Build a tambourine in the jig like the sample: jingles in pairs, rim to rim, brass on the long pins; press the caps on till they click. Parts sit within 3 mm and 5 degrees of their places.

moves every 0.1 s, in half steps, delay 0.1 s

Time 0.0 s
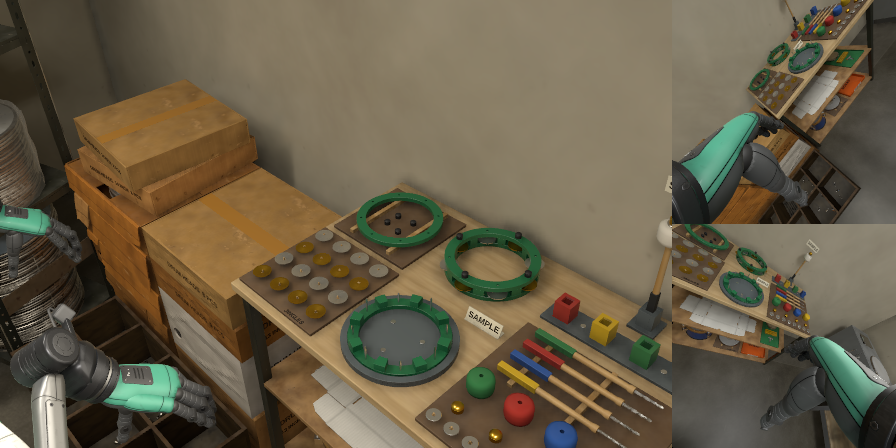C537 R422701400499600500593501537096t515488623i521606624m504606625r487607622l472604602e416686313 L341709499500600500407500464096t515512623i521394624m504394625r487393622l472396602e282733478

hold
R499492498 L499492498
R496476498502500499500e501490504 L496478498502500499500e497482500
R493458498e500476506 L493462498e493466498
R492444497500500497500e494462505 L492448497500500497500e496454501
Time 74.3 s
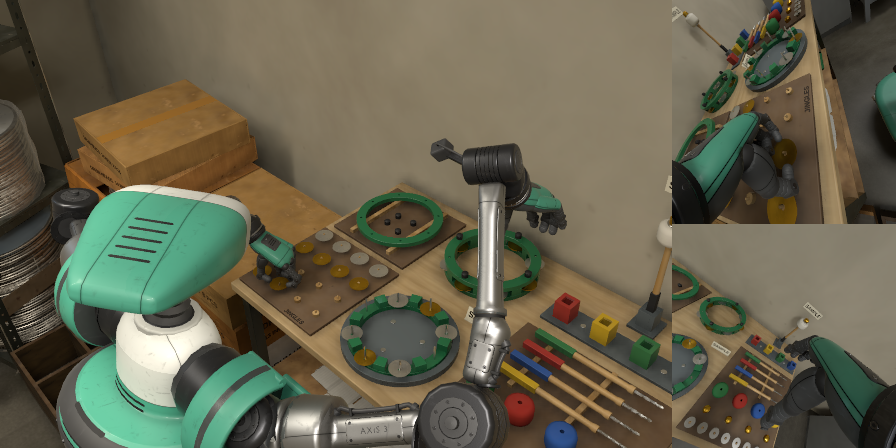C537 R555675461499600500572500569096t515488623i521606624m504606625r487607622l472604602e524680380 L444775551500600501408500539023t516480607i517427608m506457569r490459562l478460555e344709540

hold
L500498500
L500490500
L500476500
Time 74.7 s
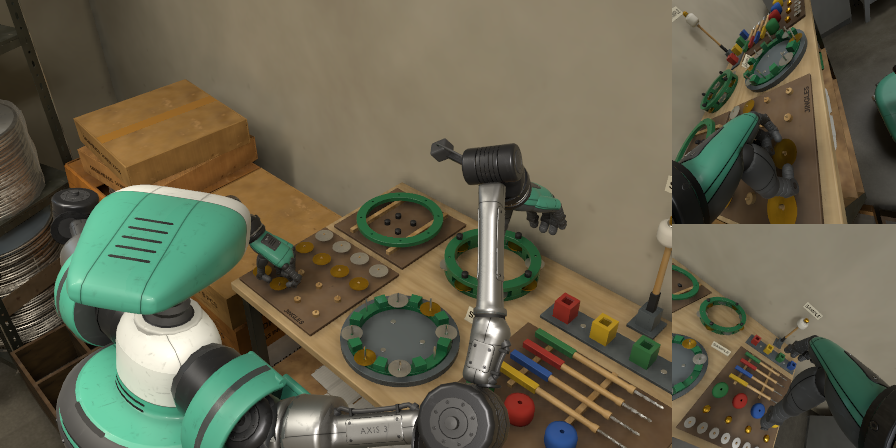C537 R555675461499600500572500569096t515488623i521606624m504606625r487607622l472604602e524680380 L444775551500600501408500539023t517479607i516427608m506457569r490459561l478460555e344709540

L512458492
L529444478e512488508
L553446460e534490518
L575464446
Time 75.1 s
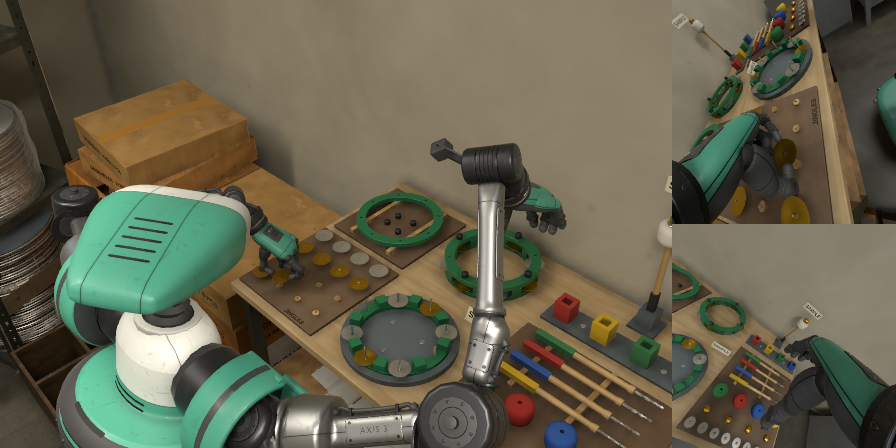C537 R555675461499600500573500569096t515488623i521606624m504606625r487607622l472604602e524680380 L448766548500600501408500538023t517479607i516427608m506457569r490459561l478460555e345708541

L588486433
L592496432499500498500
L592498432
L592498432
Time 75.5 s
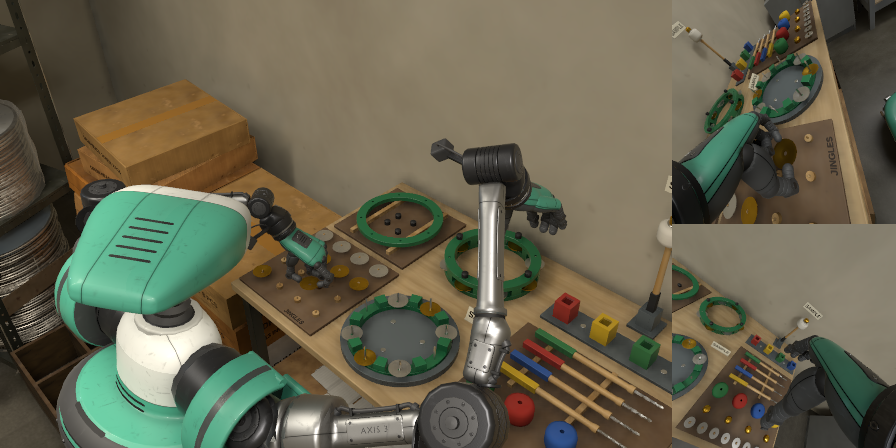C537 R555675461499600500573500569096t515488623i521606624m504606625r487607622l472604602e524680380 L465763535500600501408499539023t517479607i516427608m506457569r490459561l478460555e358709546

L591498431e594500515
L591500431
L592500432
L591500431
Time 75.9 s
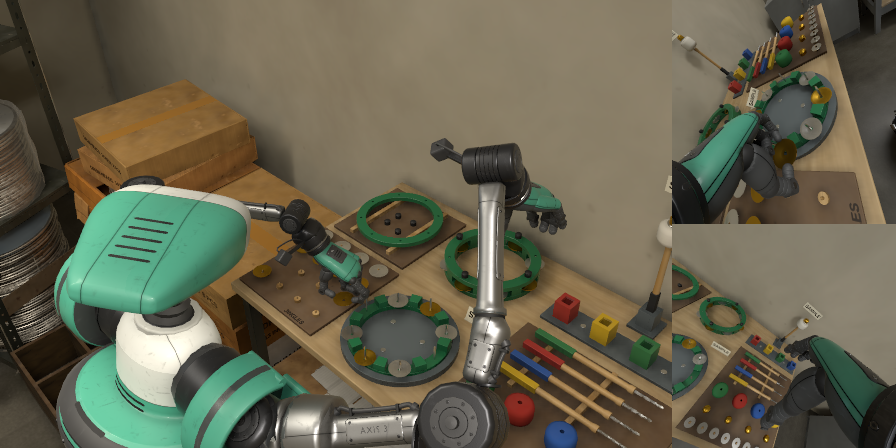C537 R555675461499600500573500569096t515488623i521606624m504606625r487607622l472604602e524680380 L484763520500600501408499539023t517479607i516427608m506457569r490459561l478460555e378710550

L591498431
L590498433e600500478
L590498433e600498470
L591500431e601498461
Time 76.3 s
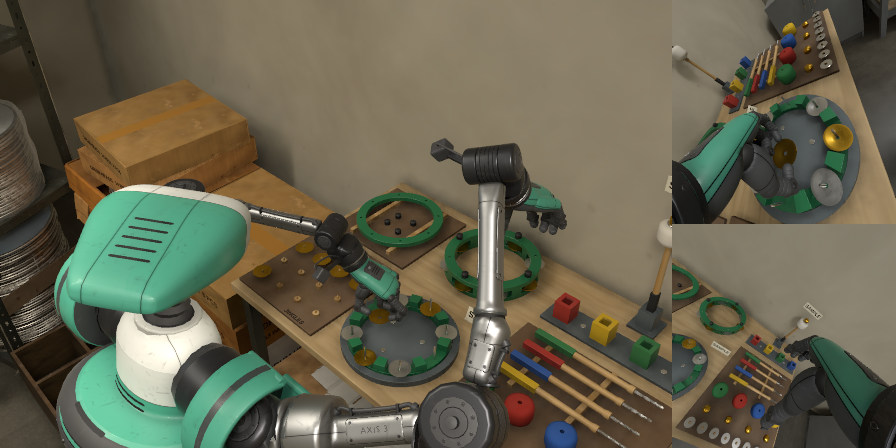C537 R555675461499600500573500569096t515488623i521606624m504606625r487607622l472604602e524680380 L501763508499600501408499539023t517479607i516427608m506457569r490459561l478460555e400711547

L589500432e591502456
L586500437e588502449
L574498445e572502452
L554500459e553502460
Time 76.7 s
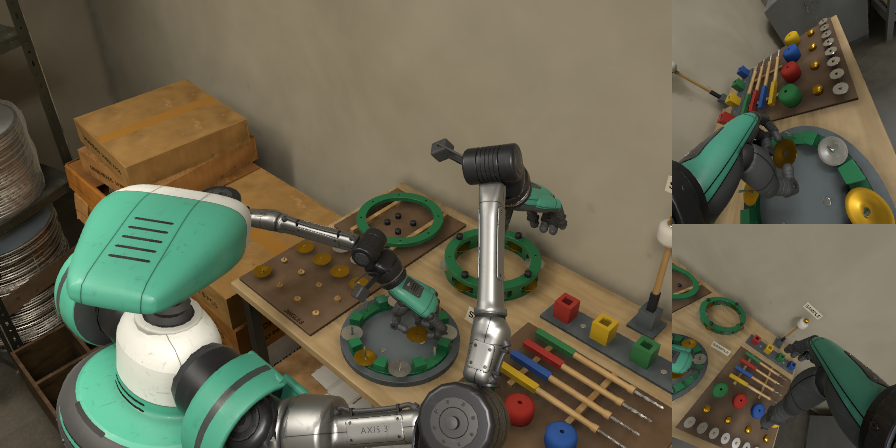C537 R555675461499600500573500569096t515488623i521606624m504606625r487607622l472604602e524680379 L521763493499600501408499539023t517479607i516427608m506457569r490459561l478460555e420711537

L533500477e527502477
L513498491e512500490
L502500499499500498500e502500499
hold
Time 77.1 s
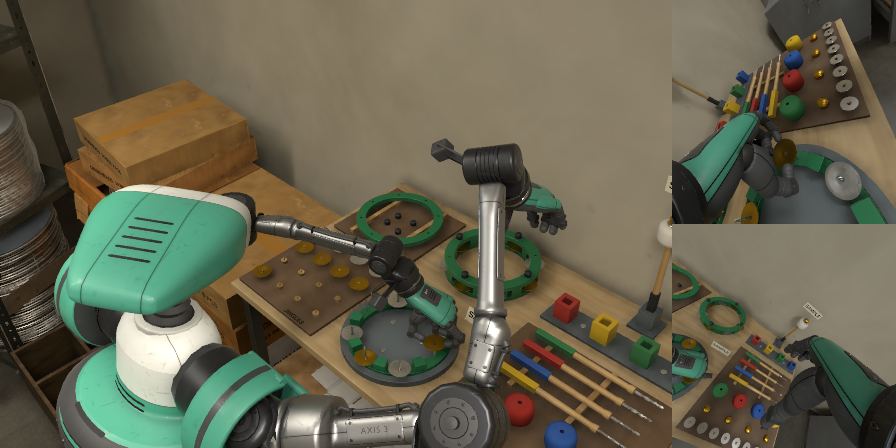C537 R555675461499600500572500569096t515488623i521606624m504606625r487607622l472604602e524680379 L527763488500600501408499539023t517479607i516427608m506457569r490459561l478460555e428711531

hold
L501502502
L500504503
L500510503
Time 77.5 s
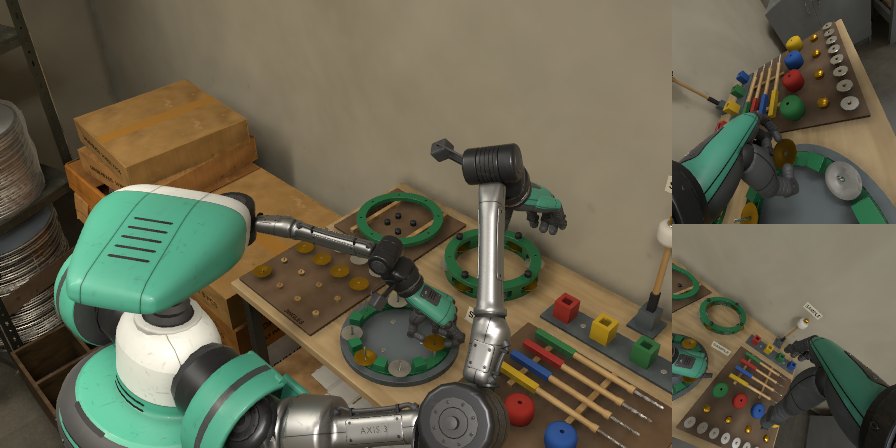C537 R555675461499600500572500569096t515488623i521606624m504606625r487607622l472604602e524680379 L527763488500600501408500539023t517479607i516427608m506457569r490459561l478460555e428711531

L498518501
L500528500
L499534498
L499538498
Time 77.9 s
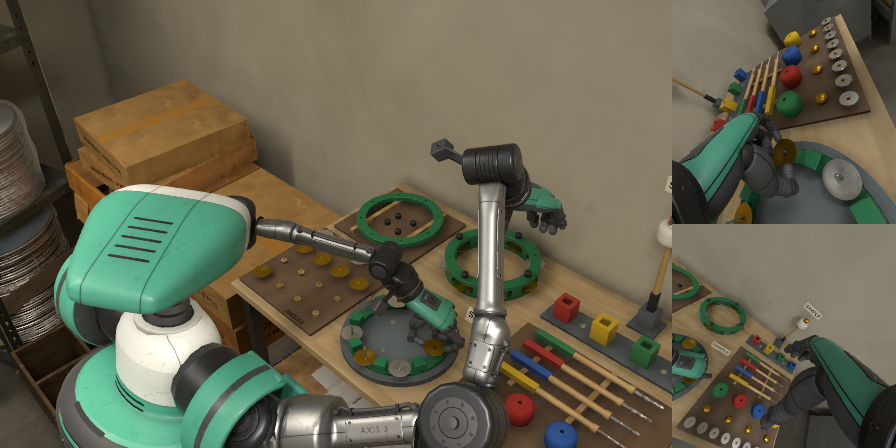C537 R555675461499600500573500569096t515488623i521606624m504606625r487607622l472604602e524680379 L527768488500600500408500539023t517479607i516427608m506457569r490459561l478460555e428713531

L500536500
L500522500
hold
hold
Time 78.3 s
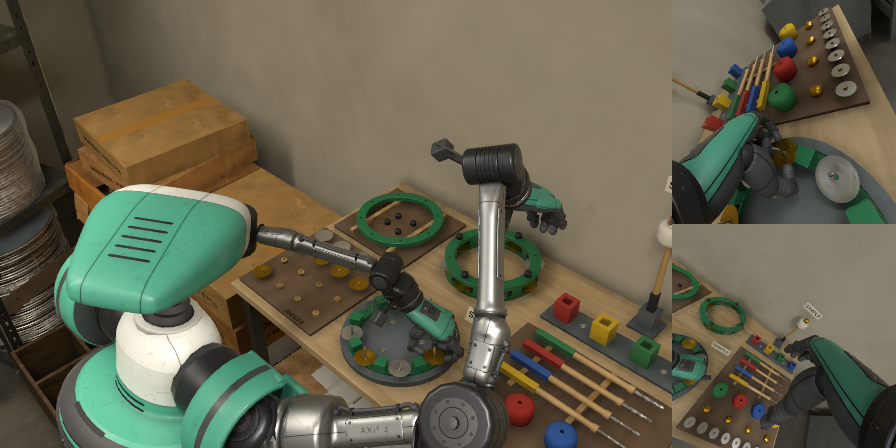C537 R555675461499600500573500569096t515488623i521606624m504606625r487607622l472604602e524680379 L527774488500600500408500539023t517479607i516427608m506457569r490459561l478460555e428716530

Lt500498499i501503499
Li500502499
Lt500499500i500501500
Lt500501500i500499500
Li500498500
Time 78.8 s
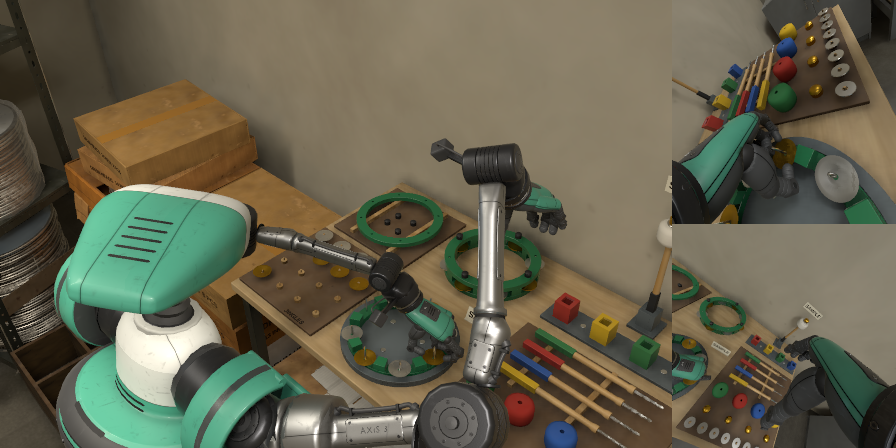C537 R555675461499600500572500569096t515488623i521606624m504606625r487607622l472604602e524680379 L527774488500600500408500539023t517479607i516427608m506457569r490459561l478460555e428716530

Lt499502500i500497500
Lt499503500i499497500
Lt499505502i499495502m500500501r500500501l500500501
Li499496501m500500503r500500502l500500502
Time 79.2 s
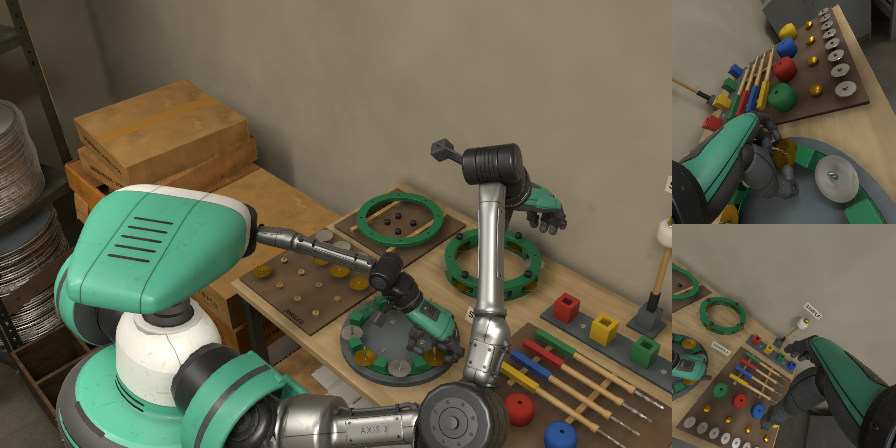C537 R555675461499600500572500569096t515488623i521606624m504606625r487607622l472604602e524680379 L527774488500600500408500539026t516481607i516424608m506457569r490459561l478460555e428716530

Lt500503501m500500504r500501503
Lm500500504r500501503
L500496500r500501503l501500501
L500482500
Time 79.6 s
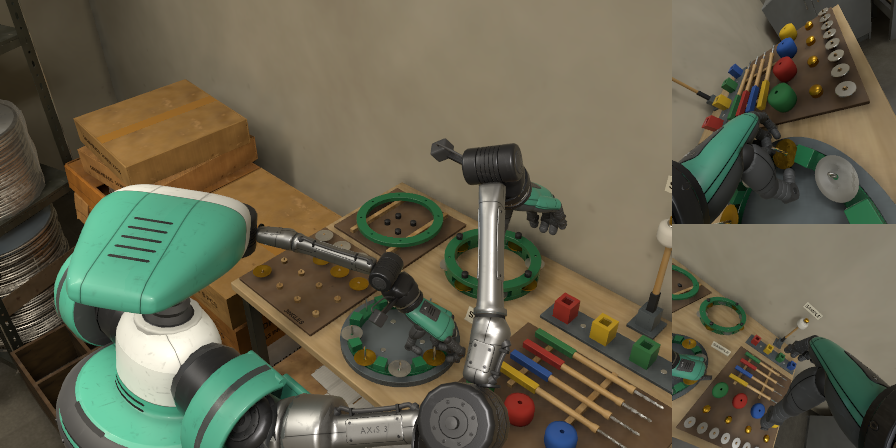C537 R555675461499600500572500569096t515488623i521606624m504606625r487607622l472604602e524680379 L527774488500600500408500539032t516486608i515420609m506457572r490459564l478460557e428716530

L497464503m500500501
L477448517l500501501
L456444535e457468539
L435460553e433474551
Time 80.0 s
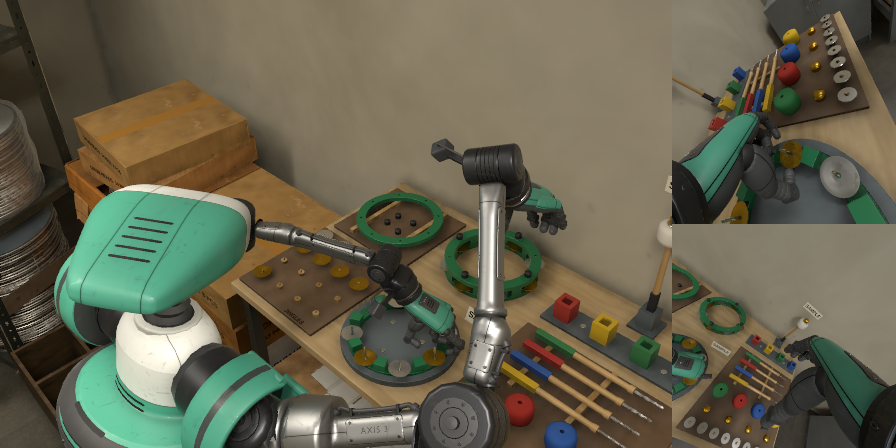C537 R555675461499600500572500569096t515488623i521606624m504606625r487607622l472604602e524680379 L526767489500600501408500539032t516486608i515420609m506457574r490460566l479460558e426714533

L420480563l501500501
L412496567l501500501
L412498570
L411500568e404496535
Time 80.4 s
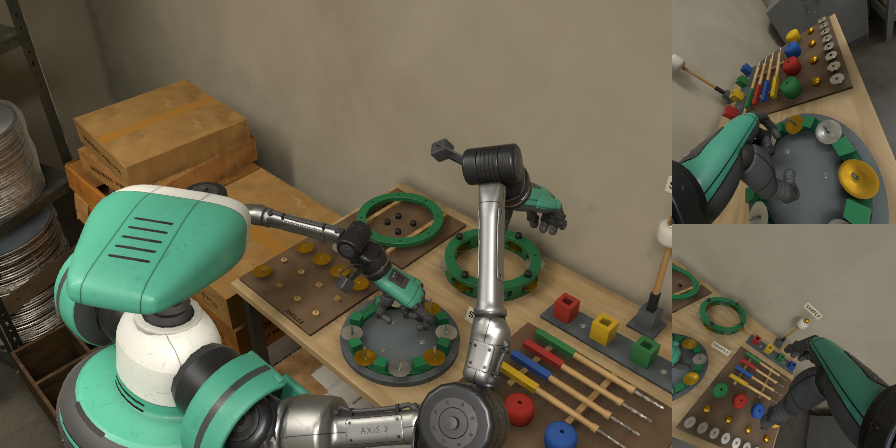C537 R555675461499600500572501569096t515488623i521606624m504606625r487607622l472604602e524680380 L513762500501600501408500539032t516486608i515420609m506457574r490460566l479461559e410711543

L411502568e403494528
L411502568e403496519
L412502570e403498512
L412500570e402494505
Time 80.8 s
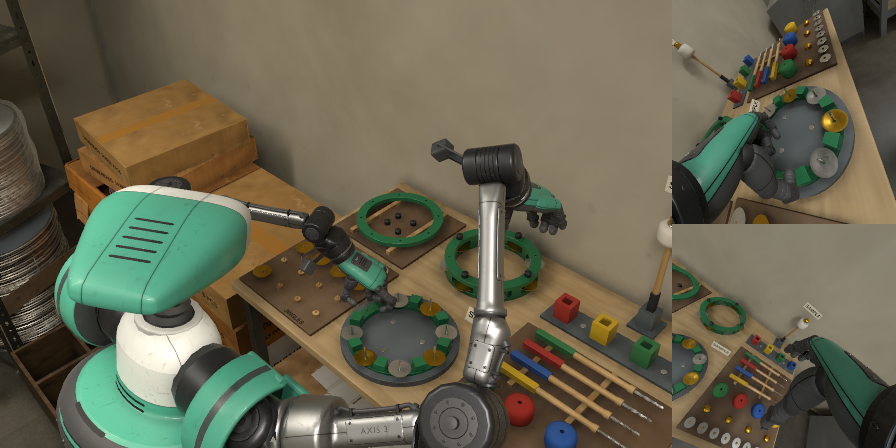C537 R555675461499600500572500569096t515488623i521606624m504606625r487607622l472604602e524680380 L495762514501600500408501539032t516486608i515420609m506457574r490460566l479461560e390710549

L411500568501500502500
L411500568
L411502568
L412500570
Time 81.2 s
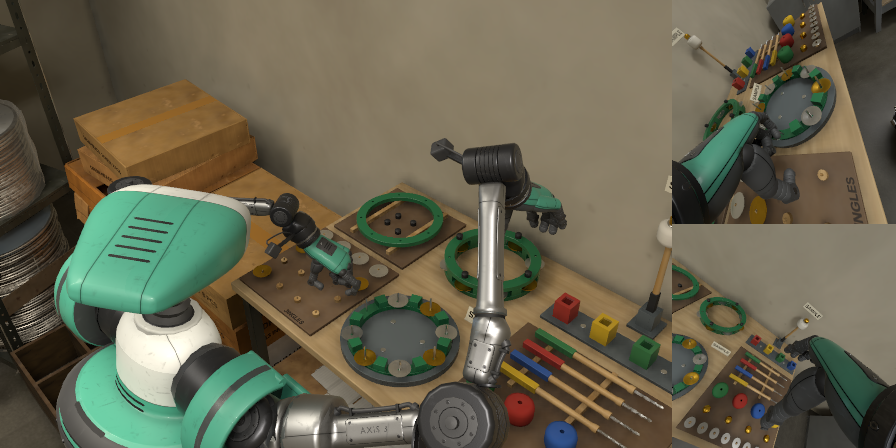C537 R555675461499600500572500569096t515488623i521606624m504606625r487607622l472604602e524680380 L475762530501600501408501539032t516486608i515420609m506457574r490460566l479461560e369709549

L414500568
L412500567
L412500567
L412502567
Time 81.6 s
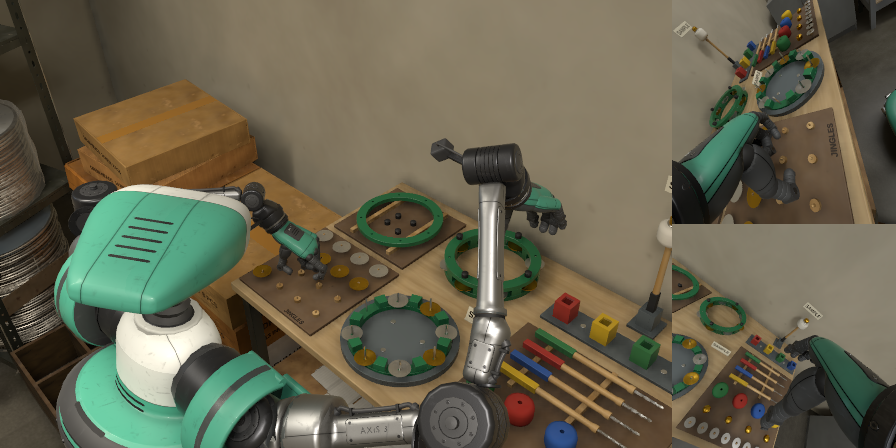C537 R555675461499600500572501569096t515488623i521606624m504606625r487607622l472604602e524680380 L457762544501600501408501539032t516486608i515420609m506457574r490460566l479461560e352708544

L412506567
L418518562500500503500
L429526555
L453532537
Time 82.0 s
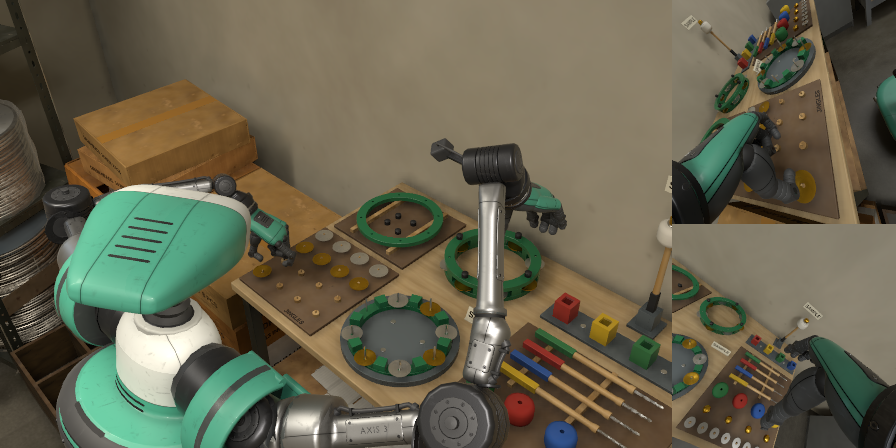C537 R555675461499600500572500569096t515488623i521606624m504606625r487607622l472604602e524680380 L439764558501600501408501539032t516486608i515420609m506457574r490460566l479461560e341706538

L474532519
L492522506
hold
hold
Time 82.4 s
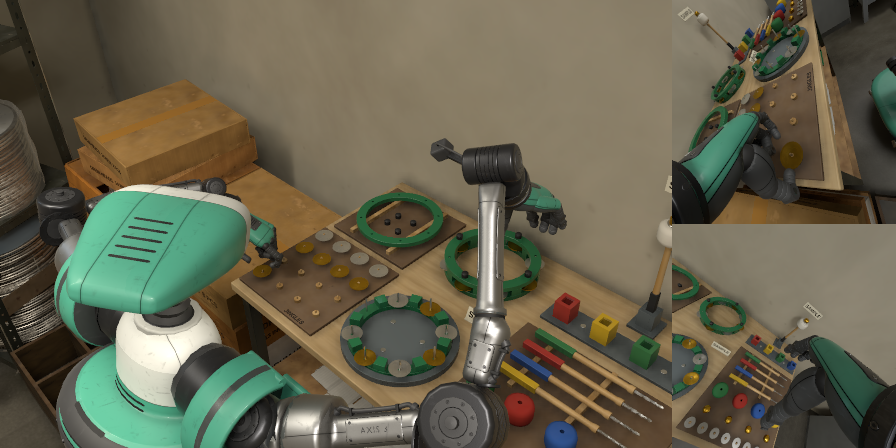C537 R555675461499600500573500569096t515488623i521606624m504606625r487607622l472604602e524680380 L432770563500600500408500538032t516486608i515420609m506457574r490460566l479461560e339706537

L499498498
L499500498
L500510500
L502520499
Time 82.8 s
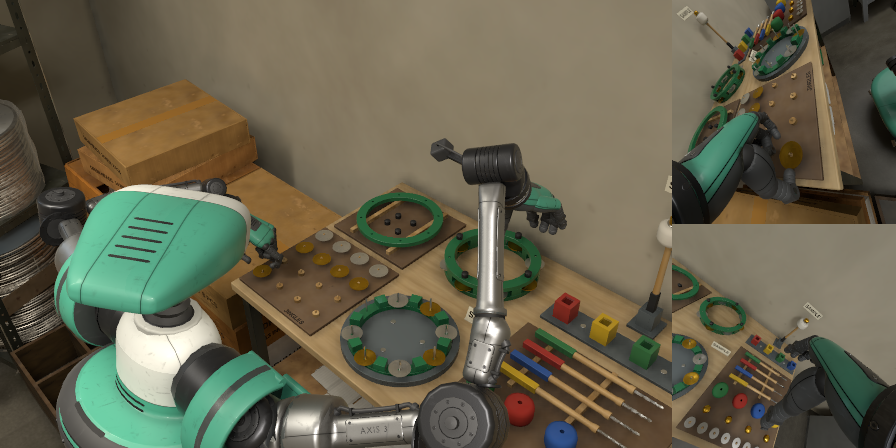C537 R555675461499600500572500569096t515488623i521606624m504606625r487607622l472604602e524680380 L432770563500600501408500538032t516486608i515420609m506457574r490460566l479461560e339706537

L502524499
L502522499
L500514500
L500506500
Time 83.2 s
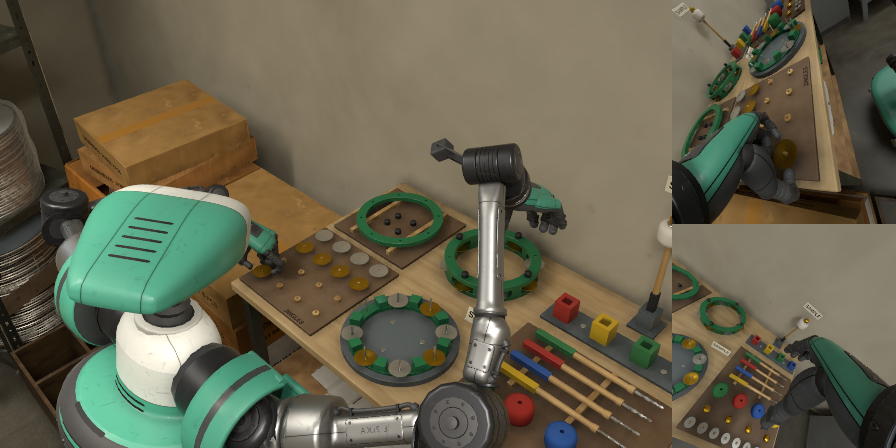C537 R555675461499600500572500569096t515488623i521606624m504606625r487607622l472604602e524680380 L433775563500600500408500539032t516486608i515420609m506457574r490460566l479461560e339707538

hold
hold
Lt500497498i500503498
Lt501495498i501506499
hold
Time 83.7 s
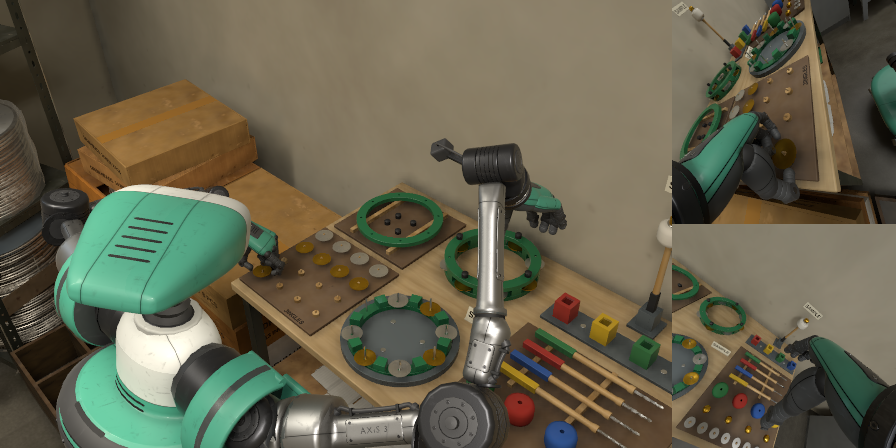C537 R555675461499600500572500569096t515488623i521606624m504606625r487607622l472604602e524680380 L433775563500600500408500538031t516485608i516421608m506457574r490460566l479461560e340707538

Lt501495500i501505500
Lt500496500i500505500
Lt500499500i500501500
Li500502499m500500499r500500499l500500499
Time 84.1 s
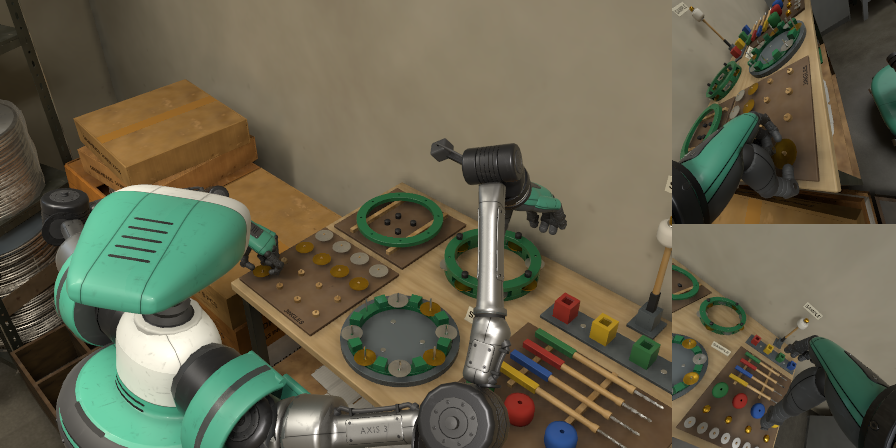C537 R555675461499600500572500569096t515488623i521606624m504606625r487607622l472604602e524680380 L433775563500600501408500538023t517480607i516427608m506457574r490460566l479461560e340707538

Lm500500497r500500497l500500498
Lt500499499i501503499l500500497
Lt500498500m500500497r500500497
Lm500500497r500499498l500500498
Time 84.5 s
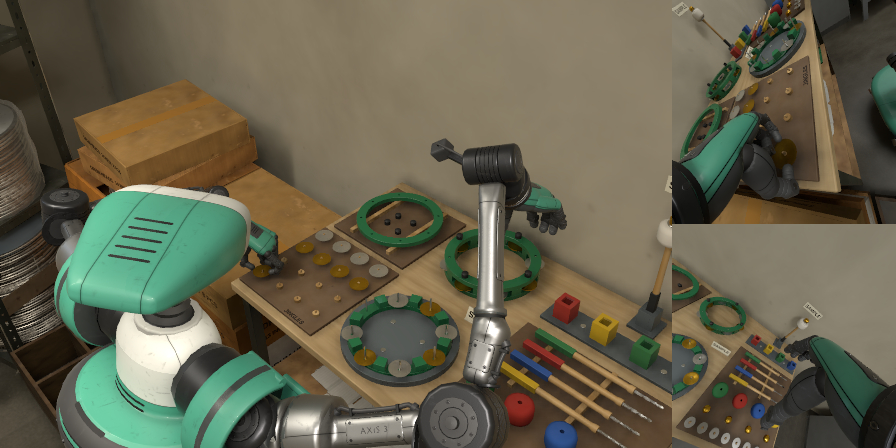C537 R555675461499600500572500569096t515488623i521606624m504606625r487607622l472604602e524680380 L433775563500600501408500538023t517480606i517427607m506457571r490460564l479460557e340707538

Li500503500r500499498
Lt500498499
hold
hold
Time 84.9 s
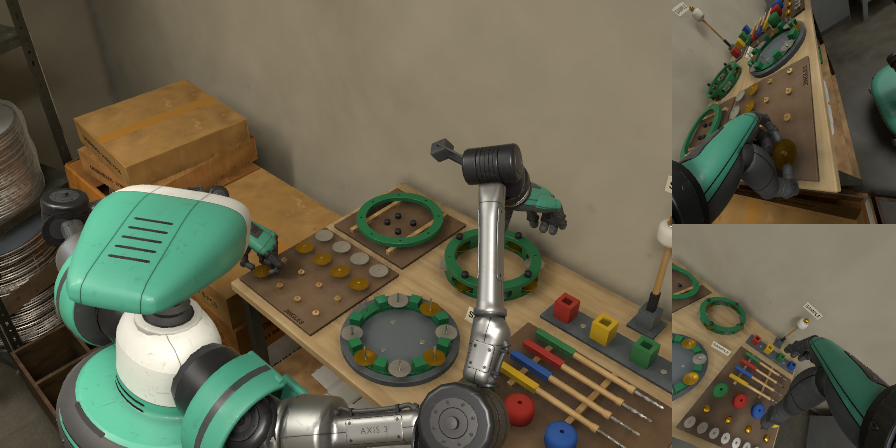C537 R555675461499600500573500569096t515488623i521606624m504606625r487607622l472604602e524680380 L433775563500600501408500538023t517480607i517427608m506457569r490459561l478460556e340707538

L500498500
L500494500
L500484500
L502472499
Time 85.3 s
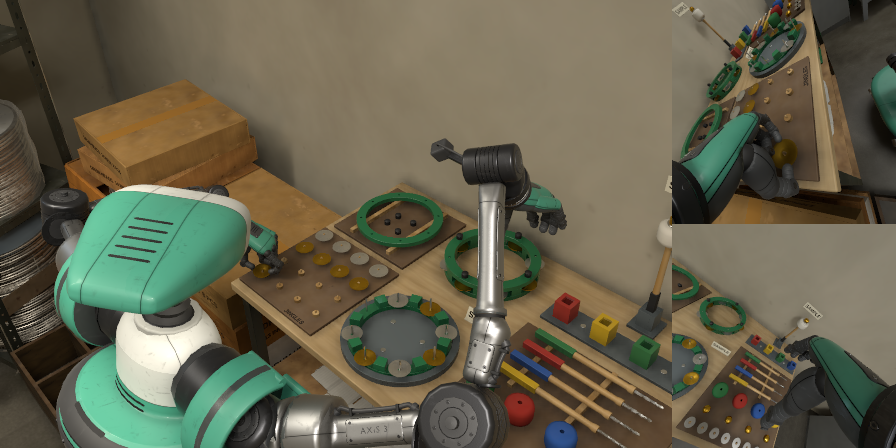C537 R555675461499600500573500569096t515488623i521606624m504606625r487607622l472604602e524680380 L433774563500600500408500538023t517480606i517427608m506457569r490459561l478460556e339707538

L513456491
L531446481
L557452468
L576470454e543498526
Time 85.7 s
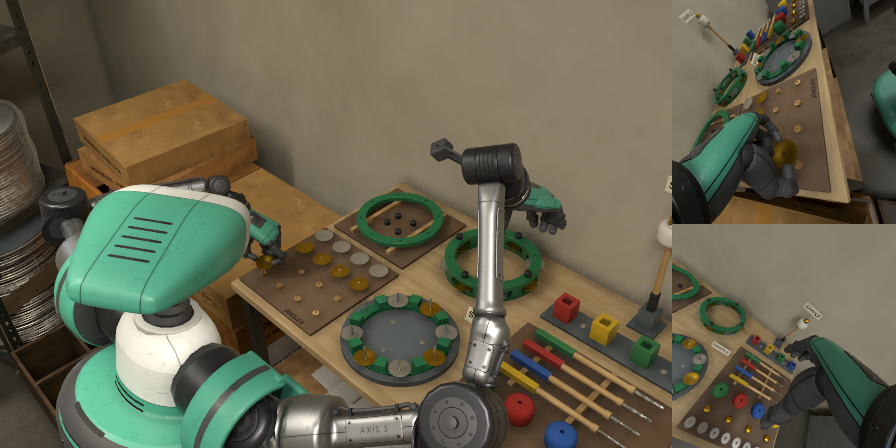C537 R555675461499600500573500569096t515488623i521606624m504606625r487607622l472604602e524680380 L436767561500600501408500538023t517480606i516427608m506457569r490459561l478460556e340706538

L588486446e554500530
L591494446e559508529
L588502446e566512528
L588500446
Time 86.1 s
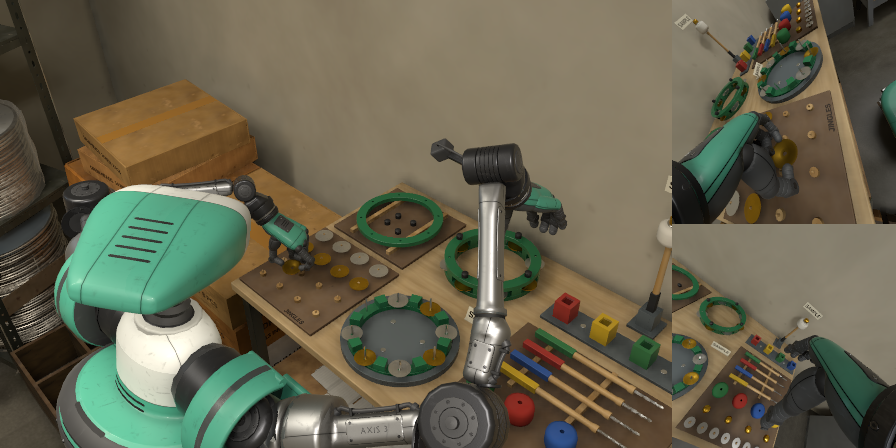C537 R555675461499600500573500569096t515488623i521606624m504606625r487607622l472604602e524680380 L452763551499600501408499539023t517480606i516427608m506457569r490459561l478460556e350707544

L588498446
L590498445500500497500
L591498446
L588500446
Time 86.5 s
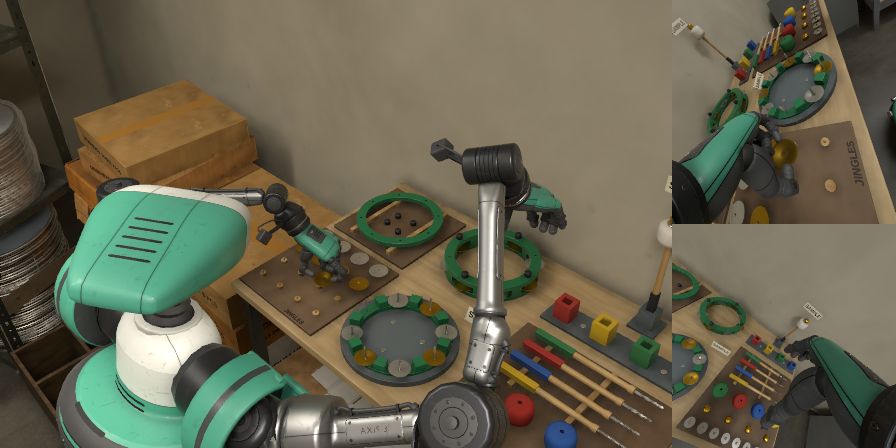C537 R555675461499600500573500569096t515488623i521606624m504606625r487607622l472604602e524680380 L471763540500600501408499539023t517480606i516427608m506457569r490459561l478460556e366709548

L585500449e583502505
L578500452e577496500
L560498462
L540498473
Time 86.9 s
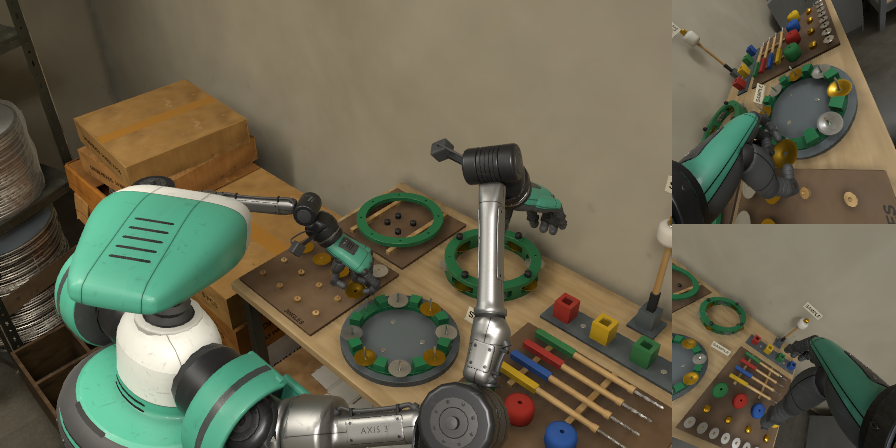C537 R555675461499600500573500569096t515488623i521606624m504606625r487607622l472604602e524680380 L488763529500600501408499539023t517480606i516427608m506457569r490459561l478460556e384710550

L520500486
hold
hold
hold
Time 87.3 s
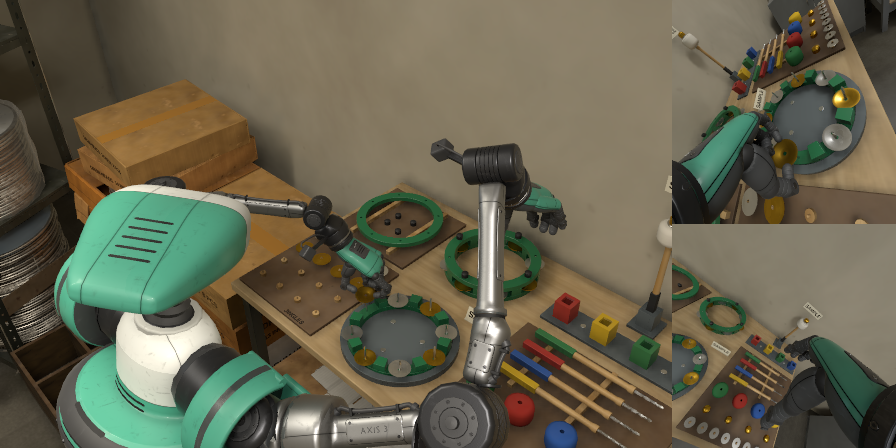C537 R555675461499600500572500569096t515488623i521606624m504606625r487607622l472604602e524680380 L494763525500600501408500539023t517480606i516427608m506457569r490459561l478460556e389710549

hold
L500502500484500503500
L500504500473500505500
L500512500477500504500
